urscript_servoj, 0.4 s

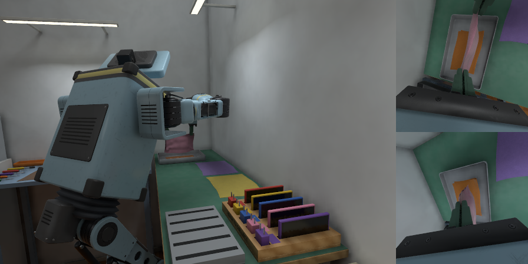R joints 117 15 -85 77 -97 76 -70, 613 0 979, 25 24 -94, -69 -64 -35, 2. L joints 120 33 -90 116 67 -87 32, 519 108 981, 45 -1 -90, -69 -64 -34, 2. Torso joints 411. Base. Camera -575 -752 1176, 85 50 -13, 50 -86 -3
servoj([2.0389, 0.2543, -1.4889, 1.3446, -1.7005, 1.3216, -1.2200]) # right
rq_move(250) # right
servoj([2.0888, 0.5818, -1.5638, 2.0187, 1.1770, -1.5182, 0.5661]) # left
rq_move(250) # left
set_torso([0.411])
set_base([0.000, 0.000, 0.0000])

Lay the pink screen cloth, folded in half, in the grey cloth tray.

servoj([1.9943, 0.1757, -1.4770, 1.1994, -1.7672, 1.1712, -1.2786]) # right
rq_move(254) # right
servoj([2.0793, 0.6137, -1.6193, 1.9686, 1.0336, -1.4935, 0.4836]) # left
rq_move(253) # left
set_base([0.000, 0.000, -0.0001])
